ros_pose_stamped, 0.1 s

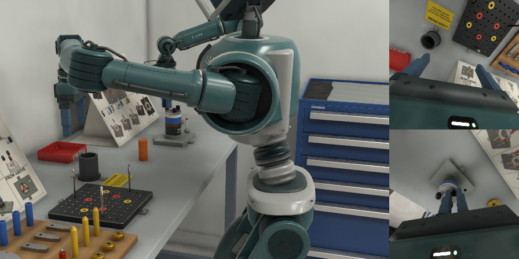R 310 -458 135, 0 0 -100, 73 -68 0, 13. L 483 21 187, 0 0 -100, 0 100 0, 110. Base. Camera 28 1324 570, 10 -95 -28, -99 -10 1
right_pose: {position: {x: 0.3105, y: -0.4580, z: 0.1351}, orientation: {x: 0.917, y: 0.398, z: 0.000, w: 0.001}}
right_gripper: {position: 0.0125}
left_pose: {position: {x: 0.4833, y: 0.0214, z: 0.1875}, orientation: {x: -0.001, y: 1.000, z: 0.000, w: 0.000}}
left_gripper: {position: 0.1100}
base: {forward: 0.0000, left: 0.0000, turn_left: 0.000}

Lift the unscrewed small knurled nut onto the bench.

right_pose: {position: {x: 0.3099, y: -0.4590, z: 0.1351}, orientation: {x: 0.791, y: 0.612, z: 0.000, w: 0.001}}
right_gripper: {position: 0.0005}
left_pose: {position: {x: 0.4830, y: 0.0212, z: 0.1876}, orientation: {x: -0.001, y: 1.000, z: 0.000, w: 0.000}}
